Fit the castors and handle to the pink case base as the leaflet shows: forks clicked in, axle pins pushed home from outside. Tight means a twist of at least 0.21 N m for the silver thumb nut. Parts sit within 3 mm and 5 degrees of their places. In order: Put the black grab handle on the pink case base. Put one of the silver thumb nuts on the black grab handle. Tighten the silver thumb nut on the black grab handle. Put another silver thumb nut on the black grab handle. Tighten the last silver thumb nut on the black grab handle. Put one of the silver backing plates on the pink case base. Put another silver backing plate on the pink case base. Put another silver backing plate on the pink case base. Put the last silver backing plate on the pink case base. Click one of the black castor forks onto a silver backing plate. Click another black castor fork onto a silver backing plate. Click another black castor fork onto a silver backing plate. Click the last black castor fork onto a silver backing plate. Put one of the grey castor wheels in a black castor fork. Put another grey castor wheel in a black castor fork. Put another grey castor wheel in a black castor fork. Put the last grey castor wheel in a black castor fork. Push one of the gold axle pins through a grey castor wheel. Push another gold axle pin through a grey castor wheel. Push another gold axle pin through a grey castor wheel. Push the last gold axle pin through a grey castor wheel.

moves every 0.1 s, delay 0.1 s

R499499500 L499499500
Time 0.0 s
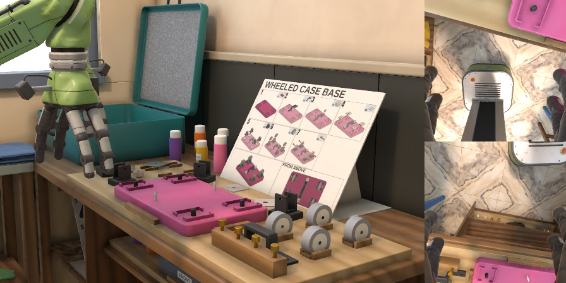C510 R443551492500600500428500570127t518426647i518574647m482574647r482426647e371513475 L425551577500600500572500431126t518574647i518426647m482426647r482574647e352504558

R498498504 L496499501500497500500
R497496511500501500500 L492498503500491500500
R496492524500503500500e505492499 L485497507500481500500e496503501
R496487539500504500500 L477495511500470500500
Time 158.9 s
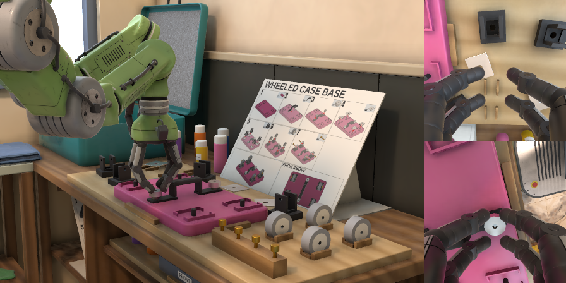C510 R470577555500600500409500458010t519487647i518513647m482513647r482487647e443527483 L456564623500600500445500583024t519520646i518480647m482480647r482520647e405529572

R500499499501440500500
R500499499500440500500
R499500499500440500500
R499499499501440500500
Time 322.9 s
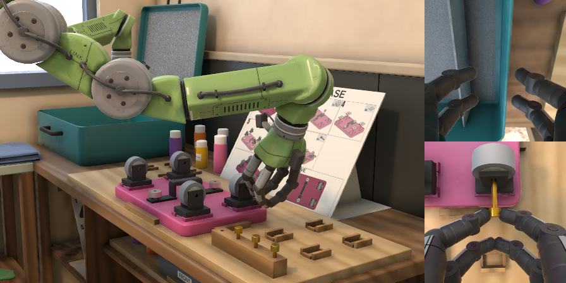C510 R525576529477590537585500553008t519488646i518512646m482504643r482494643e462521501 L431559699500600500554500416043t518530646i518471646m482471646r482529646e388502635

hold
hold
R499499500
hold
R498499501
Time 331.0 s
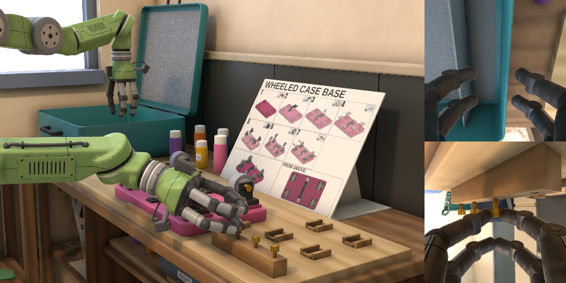C510 R511576496589535472530500595008t518489646i518513646m482504643r482494643e383542489 L431559699500600500554500416043t518530646i518471646m482471646r482529646e388502635

R499491499
R499483499r500518490
R500477499
R500475500501500501500t500517492i500475487m500483491r500517491
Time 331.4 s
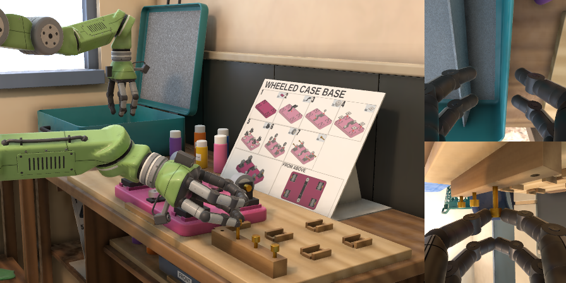C510 R511571496589535472530500595008t518490646i518513646m482504643r482494643e382542489 L431559699500600500554500416043t518530646i518471646m482471646r482529646e388502635

R499478500503501503500
R498484502509502508500
R497492504515503514500
R495499507520504520500
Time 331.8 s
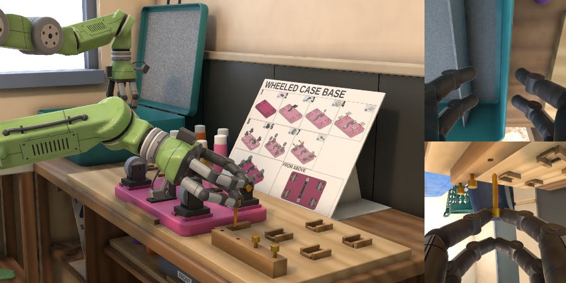C510 R511564497586544473532494594008t518490646i518513646m482504643r482494643e383541490 L431559699500600500554500416043t518530646i518471646m482471646r482529646e388502635

R495504508523505523500t500516492i500476488m500485492r500516492
R495505509524507525500
R496505509524508526500
R496506509523509527500
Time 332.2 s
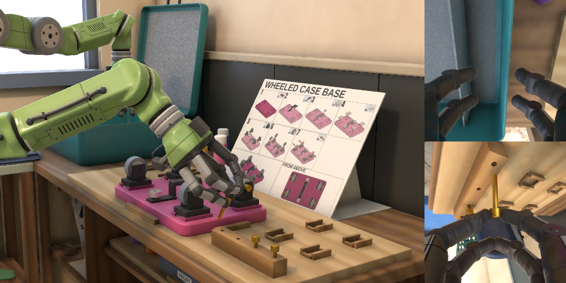C510 R508566500568572484542480588008t518490646i518513646m482504643r482494643e393542494 L431559699500600500554500416043t518530646i518471646m482471646r482529646e388502635

R496506508522510527500
R496507508520511528500
R496507507519511529500
R496507507518511530500
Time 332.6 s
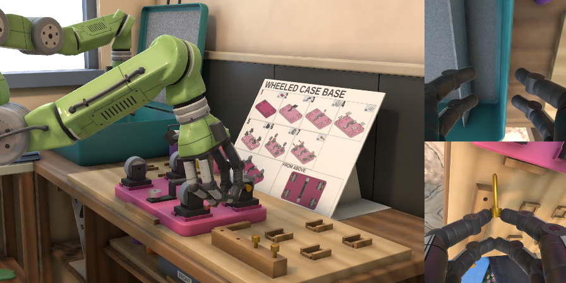C510 R506570505535594503562474574008t518490646i518513646m482504643r482494643e412540498 L431559699500600500554500416043t518530646i518471646m482471646r482529646e388502635

R496507507516511530500
R496508507514511529500
R497509506511510526500
R497508503507507518500
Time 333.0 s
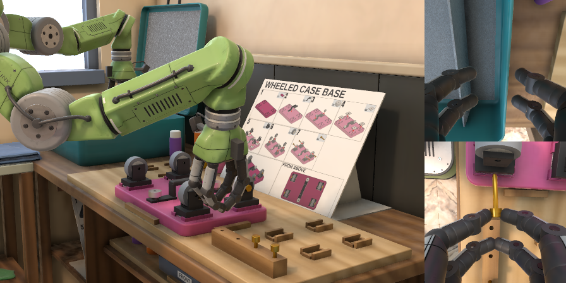C510 R503573510492597525582492557008t518490646i518513646m482504643r482494643e431534496 L431559699500600500554500416043t518530646i518471646m482471646r482529646e388502635

R498505501504504509500
R498502500502501504500
Re501492500
R498500500500500500500
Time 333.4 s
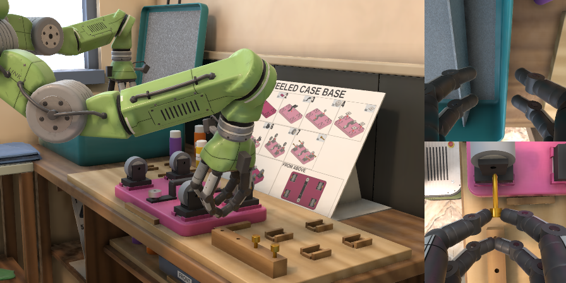C510 R502575511481593530585500553008t518490646i518513646m482504643r482494643e438530495 L431558699500600500554500416043t518530646i518471646m482471646r482529646e388502635

hold
R500499499
hold
R499499499500501500500e499496500 Le501500501
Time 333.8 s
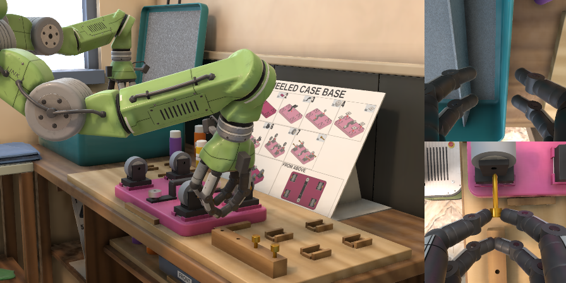C510 R502576511481593530585500553008t518490646i518513646m482504643r482494643e437530495 L431559699500600500554500416043t518530646i518471646m482471646r482529646e388502635

R498499500e498496501
R497499500499501500500e498497501 Le501500501
R497500501
R497499502
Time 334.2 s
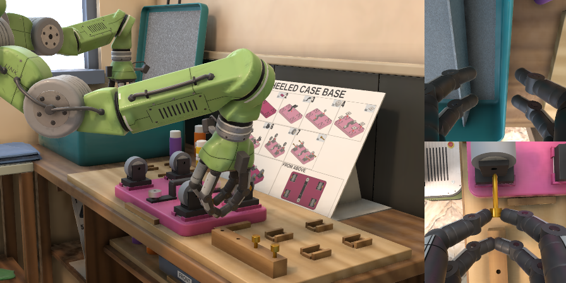C510 R501575511481594530585500552008t518490646i518513646m482504643r482494643e437528495 L431559699500600500554500416043t518530646i518471646m482471646r482529646e388502635

R498499502
R498499502
R498499502
hold
